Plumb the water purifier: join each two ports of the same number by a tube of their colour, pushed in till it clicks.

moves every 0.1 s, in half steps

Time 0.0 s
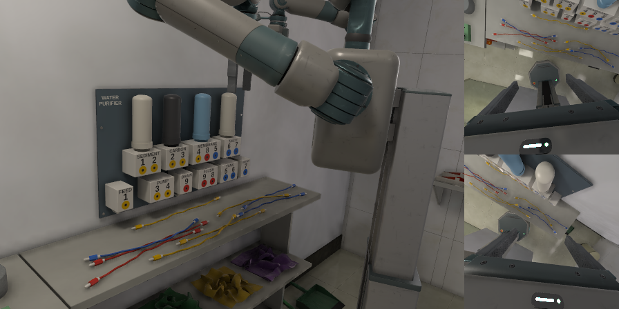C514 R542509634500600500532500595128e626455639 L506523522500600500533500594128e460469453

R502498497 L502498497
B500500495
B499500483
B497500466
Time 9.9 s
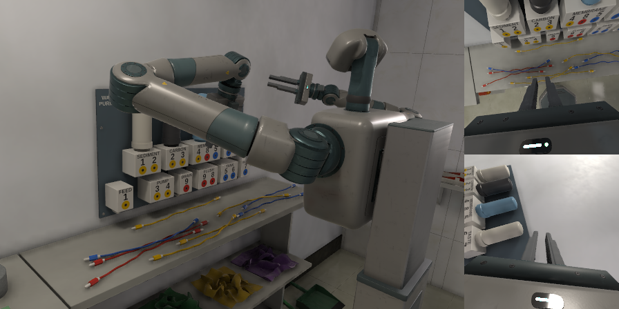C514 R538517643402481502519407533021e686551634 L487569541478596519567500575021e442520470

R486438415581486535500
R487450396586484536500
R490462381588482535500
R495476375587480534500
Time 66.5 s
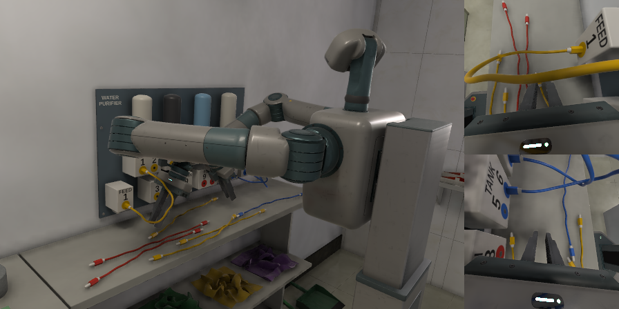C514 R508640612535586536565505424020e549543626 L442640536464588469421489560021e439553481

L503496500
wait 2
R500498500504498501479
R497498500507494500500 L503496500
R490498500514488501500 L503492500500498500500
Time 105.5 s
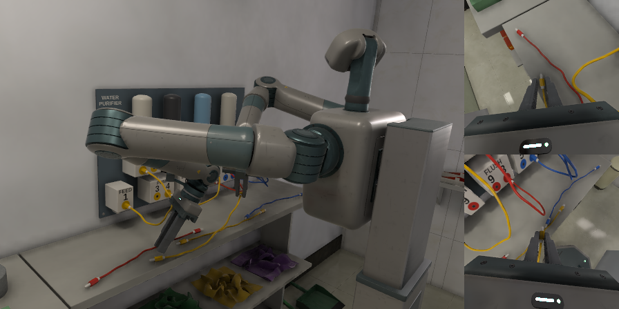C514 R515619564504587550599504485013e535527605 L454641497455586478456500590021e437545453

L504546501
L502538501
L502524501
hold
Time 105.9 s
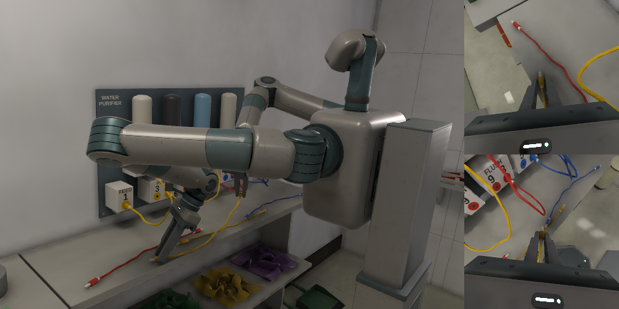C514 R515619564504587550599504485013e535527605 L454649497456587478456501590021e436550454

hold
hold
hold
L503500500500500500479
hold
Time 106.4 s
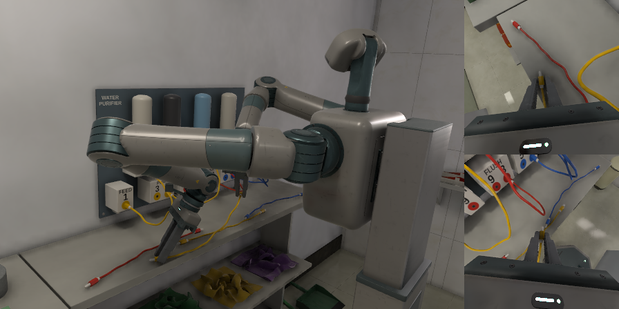C514 R515619564504587550599504485013e535527605 L454649497456587478456500590013e436551454

L503500500
hold
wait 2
R504498498500498500500 L506478499500504500500
R505498496500494500500 L507452498500508500500e501462486
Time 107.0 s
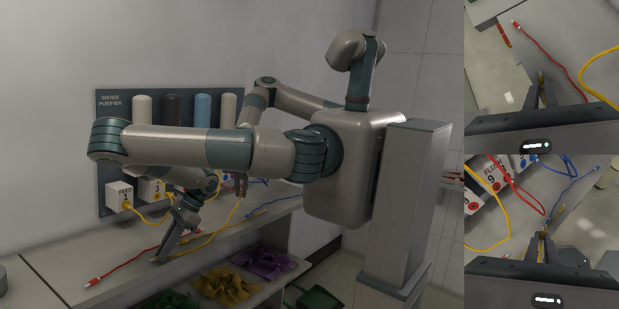C514 R515619564504587550599503485013e535527605 L454648497455587478457501590013e436550454

R506492492500488500500 L503414502502514501500
R502482487500482503500 L495392511502518501500
R488464479499474504500 L477388535505528504500
R473446475501468506500 L457396558508534503500
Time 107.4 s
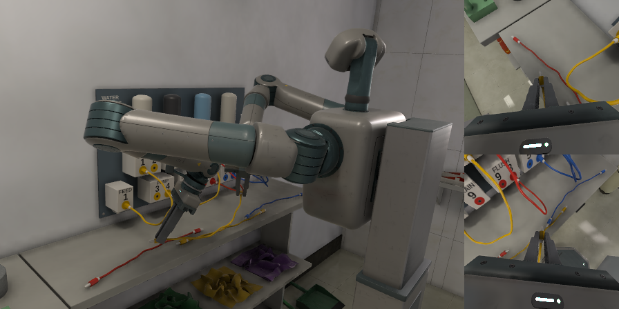C514 R515616562498587550600505495013e535525604 L453632499453587485467499594012e438539448

R459438478501466506500 L448406574510540503500e515438452
R451438482500466507500 L448410578513542502500e518446449
R443444486498464506500 L457412575513544502500
R439452492497464508500 L470414572513544502500
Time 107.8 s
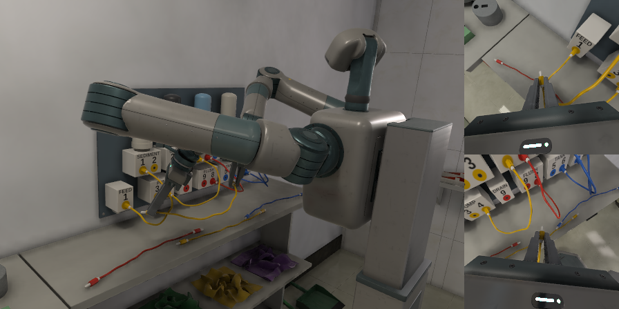C514 R506606558485586548598508517013e537517602 L443616512451587503492492599012e441528439

R434460499497464508500 L479418569513544502500
R429466505498464509500 L489422566514544501500
R424472509498464509500 L495426564513544499500
R419478512497464508500 L504428562514542498500e514484463
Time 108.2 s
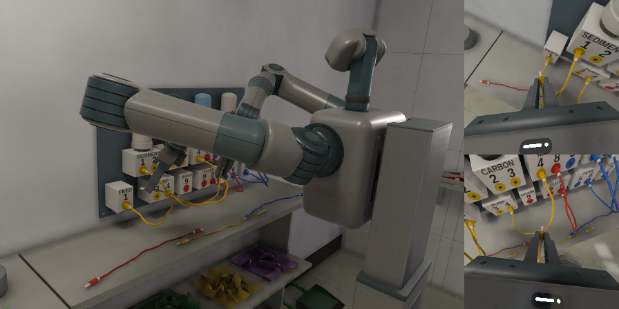C514 R493599559471586542592512538013e540515606 L440602524454586523519484597012e444525431

R417484516497464508500 L509434562512542497500
R415486522497464508500 L515436561512544497500
R412490525497464508500 L519442561511544495500
R410494528495464506500 L521450565512544494500
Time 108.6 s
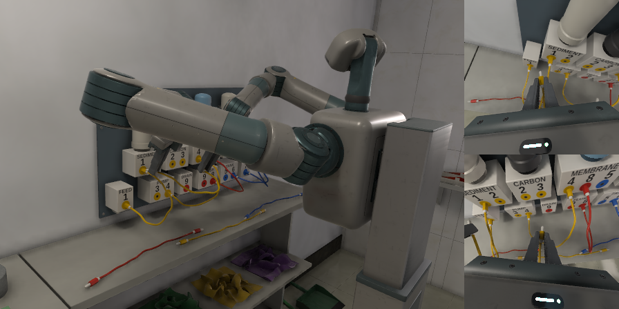C514 R478597562460586532581516557013e544517612 L442591535465585540543477587012e446522427

R409498530495464506500 L522468571512542494500
R412500532495466506500e515528531 L520490577510540493500e491504526
R430500528496476505500 L512522571508528496500
R455498524498486503500 L504546562505516496500
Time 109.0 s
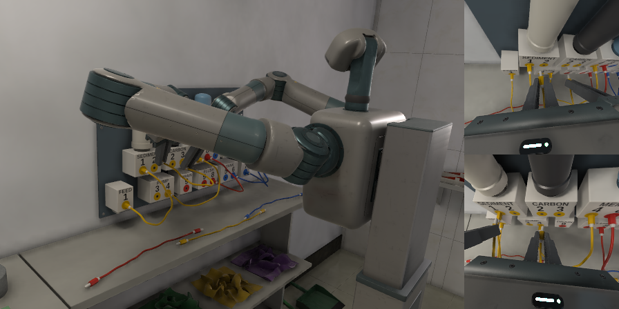C514 R462597567452585521567520571013e547522617 L444588548479583551561470573012e444523430

R478498513 L500554544
R490498507 L499544529
L502526514
L504510505
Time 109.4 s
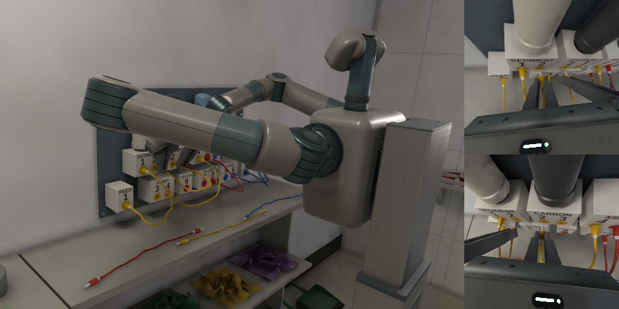C514 R458597569451585519565521573013e547523618 L444597554481583553563469571012e442526436

hold
R504498501
hold
hold
hold
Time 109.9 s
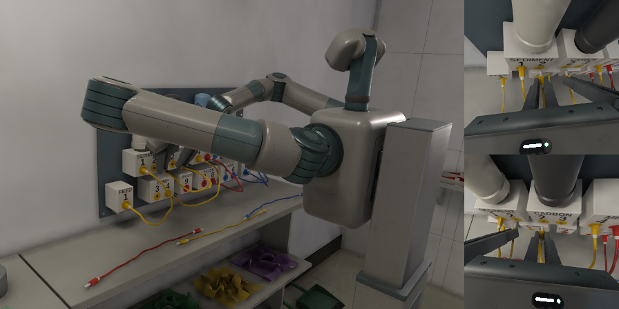C514 R458597569451585520565521573013e547523618 L444597554481583553563469571012e442526436

R496498505507502508500 L498498503500502500500
R490498510512504514500 L494498508
R489500512511504513500 L490498510
R489498512 L490498510
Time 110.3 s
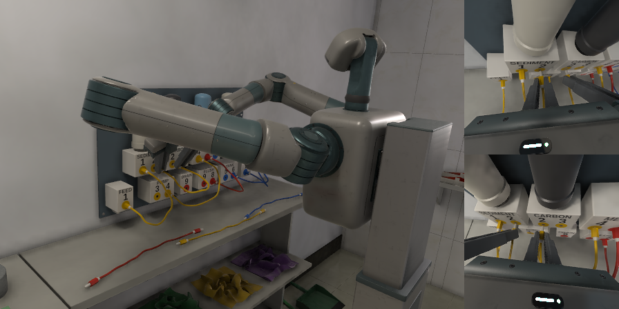C514 R456598570447581525565521573013e546523617 L443598555482583553563469571012e442527437

R489498515 L489498512500500503500
R488498516 L489498515
R488498516502500501500 L488496516
R484498518 L485498517502500501500e499494514
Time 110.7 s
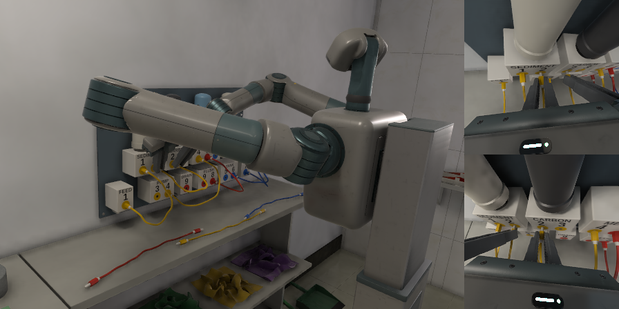C514 R455598572447581525566520573013e546524617 L441597557481583552563469571012e441527439

R484498518502502504500 L485498517503500502500e500494510
Le499500504
hold
hold
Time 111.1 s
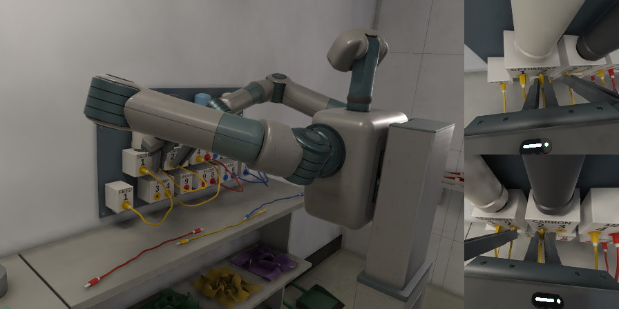C514 R454598573447581525566521572013e546524617 L440597557481583553564469571012e441526440

hold
R482498521 L484498518
R474498533504502505500 L474498525505500504500
R468498541505502506500 L468498531505498506500
R461500546508504509500 L461498536507498508500
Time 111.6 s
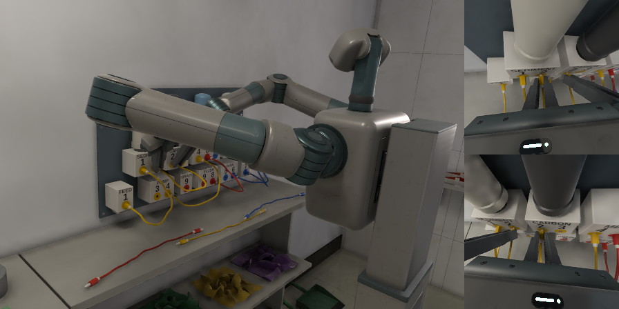C514 R453598573447581525566520573013e546525617 L440597558482583552564469570012e441526441

R459500549 L458498536508498509500
R459500549507504510500 L458498536508498509500
R464500546
R465500544 L465498531
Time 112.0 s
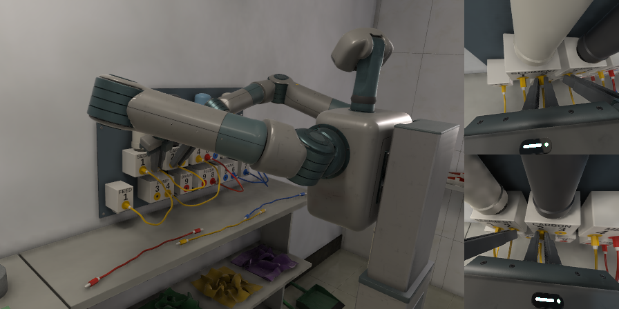C514 R453598574447581525565520573013e545526617 L439597558482583553564469570012e441527442

R478498531504504508500 L476498522507496508500
R488498516502502504500 L489498512505496504500
R498498506500500503500 L498498503503498502500
R504496498499500502500 L506498499502498501500
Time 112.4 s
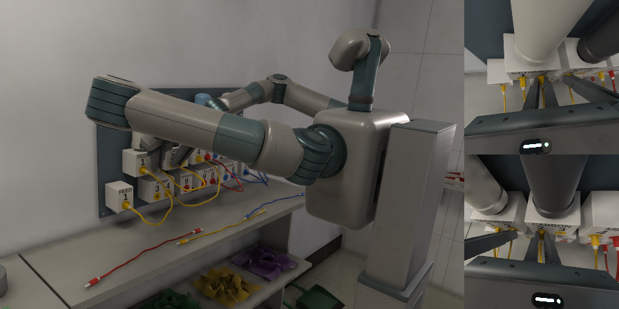C514 R453598574447581525565521573013e546525618 L439597558482583552564469571012e441526441

R504496498 L506498499
R506496499
hold
hold
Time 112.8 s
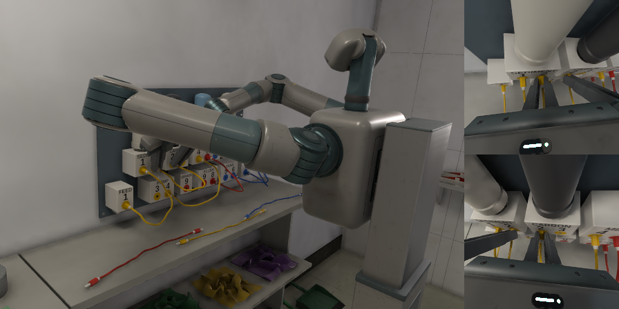C514 R453598574447581525565521573013e546524618 L439597558482583552563469571012e441526440

hold
hold
R503496500500500500510 L503498502500500500510
R504494498500500500508 L503494500500500500509
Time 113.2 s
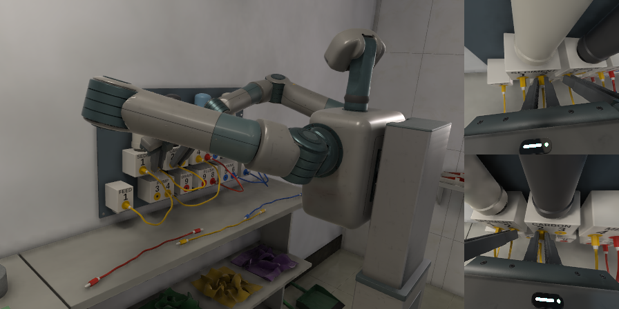C514 R453598574447581525565521573024e546524618 L439598558482583553563469571022e441526440

R515476493 L507478488e504490491
R530460490500502500500 L510460470e510484470
R550450482501510498500 L508452449499490502500e513484452
R565458479500520497500 L502458430498478503500e515486449
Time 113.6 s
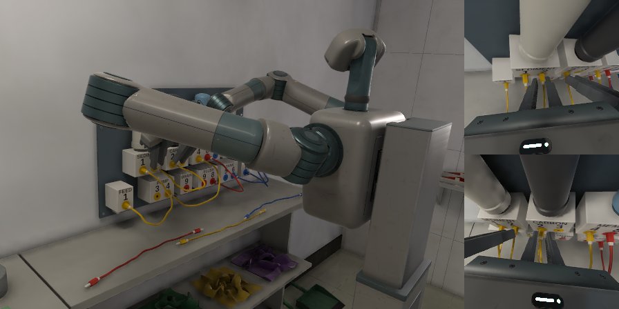C514 R456593573447581525566521572021e548520617 L440594555481583553563469571021e443524435

R572482476499530494500 L491480421495466504500e513492455
R569506476499536494500 L484504421495460504500e510500465
R565524476500538493500 L477522423492458504500e505506476
R561532478499540492500 L474530427492456504500e502508484
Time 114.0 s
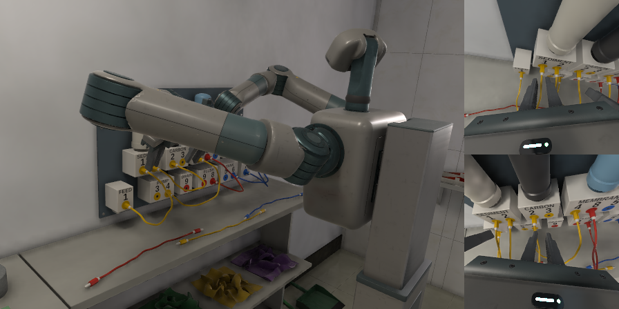C514 R467591568454582534578519559021e545516613 L438591542470584546548472583021e445524427

R559534474499540492500 L476530428492456504500e500510490
R559534471498540493500 L480532426492456504500e500510490
R555534469498540493500 L481532424493456502500e500512493
R552538466498540493500 L481532424492456501500
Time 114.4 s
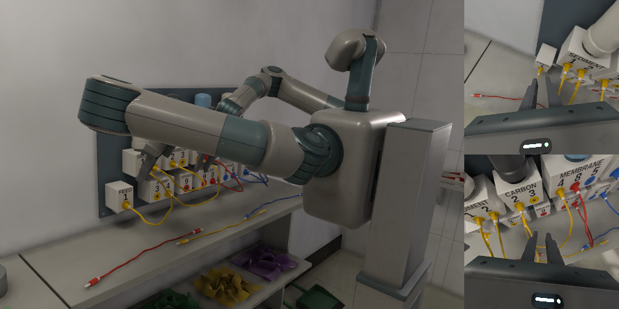C514 R479598563469585543592516535021e539518605 L433597527456585530521477595021e445526424

R549540464496540492500 L478534425492456501500
R544542463495540494500 L480538426492456501500
R541542461495540494500 L480538426492456501500
R541544458496540495500 L483538425490456500500
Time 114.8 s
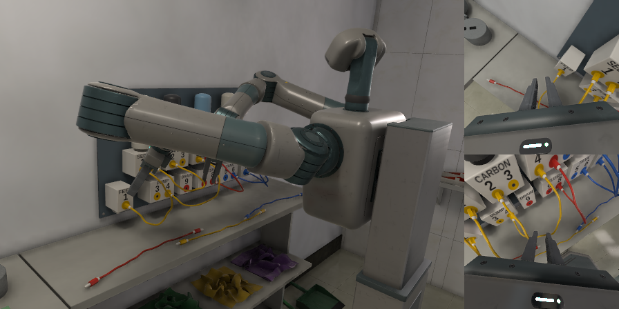C514 R485605557482587547598513514021e533523598 L429603515450585516498481598021e445529423

R538544456496538495500 L483538425491456498500e497512500
R535546456494538495479 L483540425491456498500
R533548455494540495500 L484540427491456498500
R532550454492540497500 L484540427491456498500
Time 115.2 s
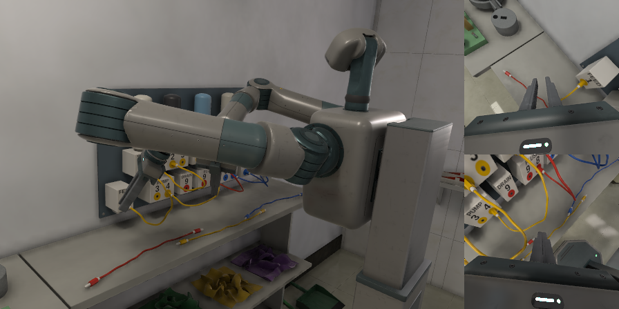C514 R492614549498589546599509486000e527530591 L425612500450586495468487594021e445531423

R530552452492540497500 L484540427492456497500
R528552451492540497500 L487542426492456497500
R525554452494540498500 L487542426492456497500
R524554451494540498500 L489542427492456497500
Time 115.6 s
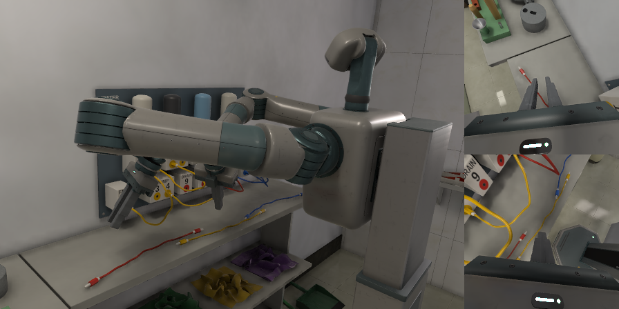C514 R496623541510590542593506465000e523539586 L423619488454587480447491584021e444536421

R521556451494540498500 L489540427495456496500e502538484
R519558450491540498500 L489540427495456496500
R517560453491540498500 L488542429494456495500
R510558460493538500500 L489542430494458495500
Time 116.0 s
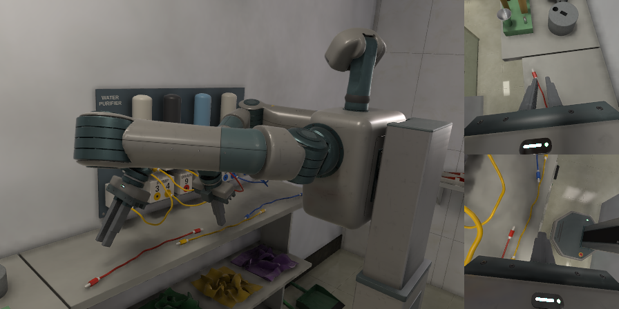C514 R500633532521591535582503442000e521548582 L420627475464587466426495567021e445541417

R484552488493536500500 L491544438495462494500
R453542517494530501500 L493546448498468496500
R428524551496520502500 L496540468500480497500
R419508570 L501530486
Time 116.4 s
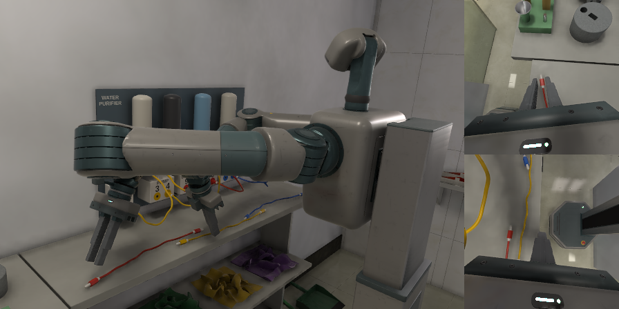C514 R493643532528592525567500426000e521556582 L418636464477587456412500547021e445545415

R422498572 L502522497
R433494565499498502521 L503516502499500502500
R450494548 L502512501
R465494534 L502508501
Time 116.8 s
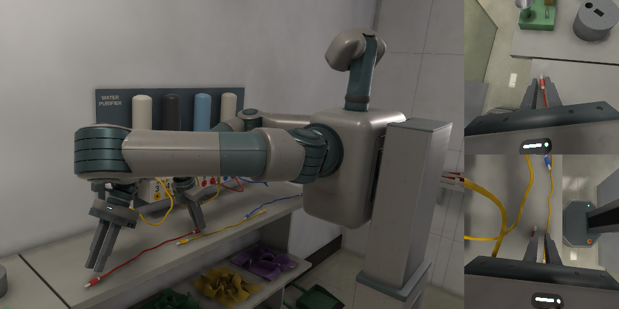C514 R480642544528593525566500425021e521556583 L418640463477587455411500546021e445547417

R483496517
R494498508502500501500
hold
hold
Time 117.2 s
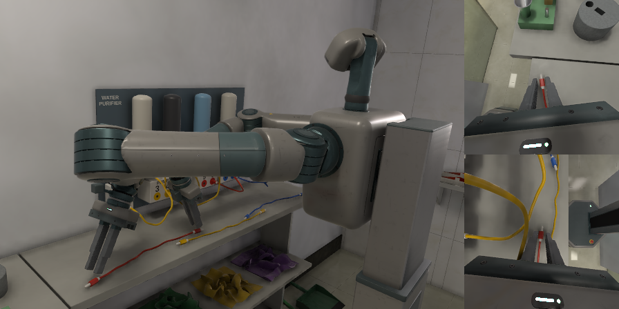C514 R478642546528593525566500425021e521556583 L418641463477586455411500546021e445547417

hold
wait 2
R504512498 L504516501
R504526498 L503536502500498500500
R504536498498502499500 L503546502e493530512
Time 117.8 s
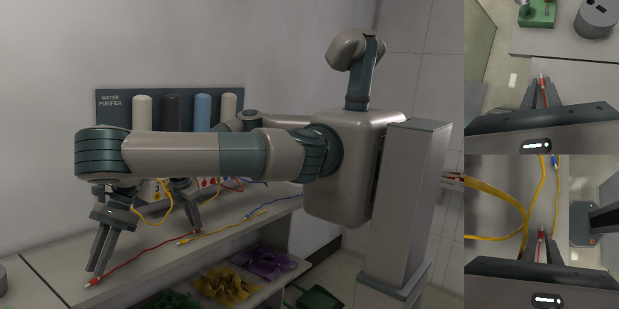C514 R478644546528593525566501425021e521557582 L418643464477586455411500546021e444548418

R503534500 L503540502
R503522500 L504524501
hold
hold
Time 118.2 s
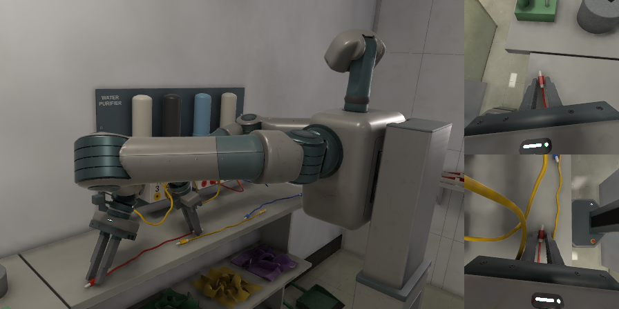C514 R478649546528593525566500425021e521561582 L418649464477586455411500545021e444551419

hold
hold
R503500500500500500479 L503500500501500498479
hold
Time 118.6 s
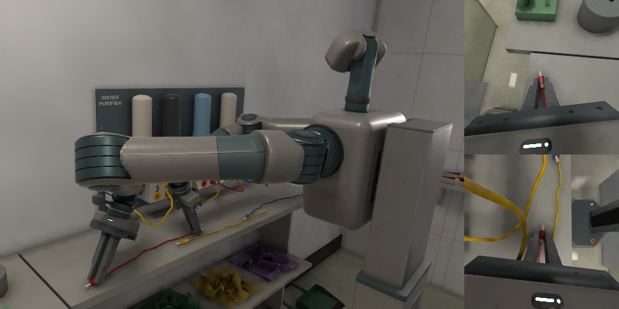C514 R478649546528593524566500425014e521561582 L418649464477586455411500546014e444551419

hold
hold
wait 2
R506476499 L503478500
R508452496 L506452495
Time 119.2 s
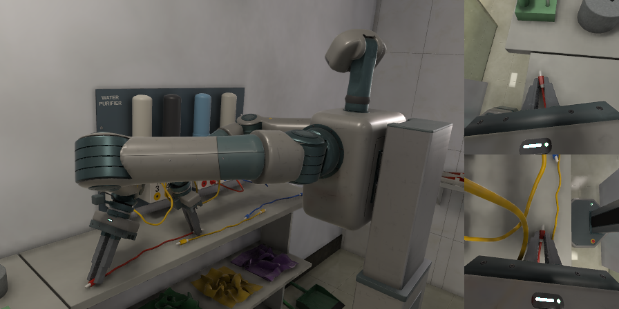C514 R478648546528593525566500425014e521560582 L418648464478587455411501545013e444551419

R521420485 L519418484
R537404473500498500500 L536402474
R557406463502492501500e505434511 L558412475499508502500
R570420459503484502500e506438509 L571432488499518502500
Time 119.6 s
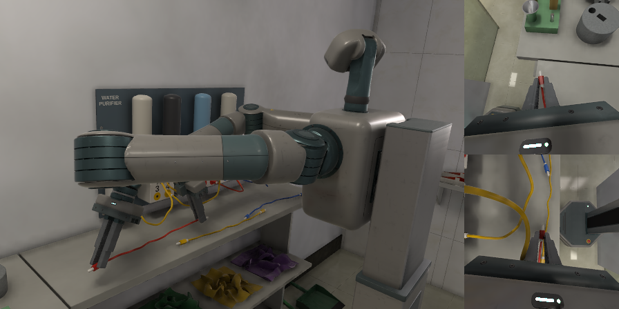C514 R483634542527593525567501426014e522550585 L423633460477587457412500547013e448548410

R563426479505474504500e507440510 L567448527497530500500
R546424504505466504500e513436517 L549452568498536499500
R530420527505460506500 L535450600498542499500
R523422537505458506500 L532444612498544499500
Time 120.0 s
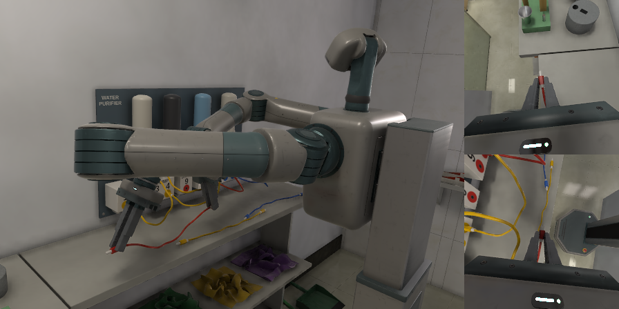C514 R492620541518593533580506440014e524538588 L432625469468587462423500564013e446544414

R523424539507458508500 L533436611500546500500
R524428542507460508500 L535426608500544500500e478450583
R522432544504462508500 L537420604500542500500e484442583
R523438547504462508500 L539416606500542500500e488438581
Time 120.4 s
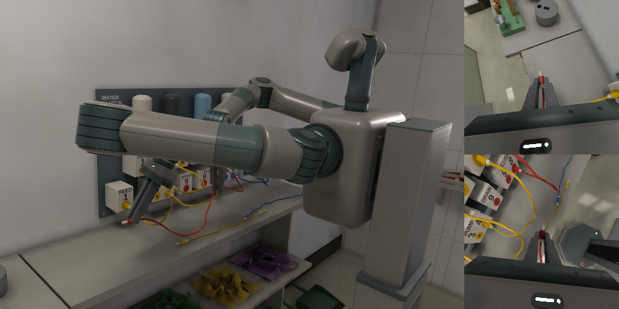C514 R495608548504592539592512463014e530526596 L438613489458586472444500583013e442535430

R522442551503462510500 L540416604500542500500e494444580
R523444554503462510500 L542416605500542500500e498442578
R523448557501462508500 L544420606500542500500e502442578
R523452559501460508500 L545422608501542498500e508442578
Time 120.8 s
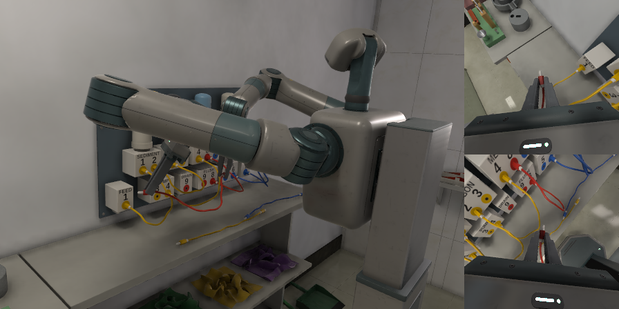C514 R498598557489591539597518486013e540518607 L444598508453586483467500594013e441524444

R523458564500460510500 L548426610500544500500e509446576
R521462565500460510500 L547430612500544500500e512450575
R520468567500460510500 L549444613502544501500e514460579
R518474567500458510500 L550460611500544500500e512472578
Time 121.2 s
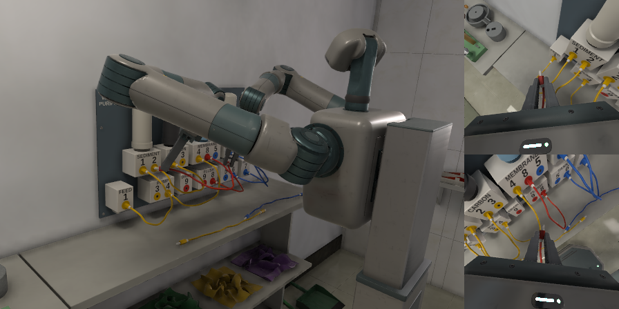C514 R502591569474590534597524511013e554515621 L452586528450587496494501600013e443515459

R515482568499458512500 L548480610500546500500e510486577
R512488568497458510500 L548498610500546500500e507498575
R511494570497458510500 L547516609503546500500e506512574
R508500570496460509500 L546532606503546500500e504524575
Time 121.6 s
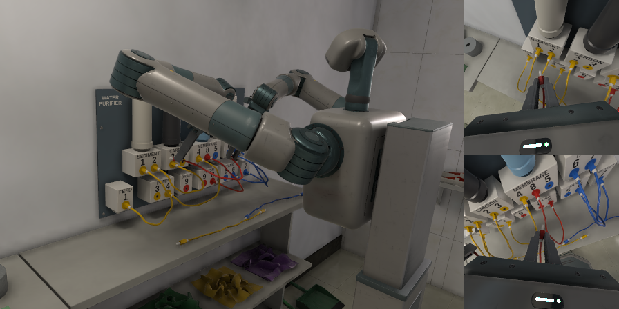C514 R504589581460589525589530535013e573520637 L460585548451587510522501598013e445513473

R504508565496462509500 L542558598503544500500e501540573
R501516560496464509500 L538582590500540500500
R495522554497466508500 L532602578500536500500
R495526548495470506500 L528610570501534498500
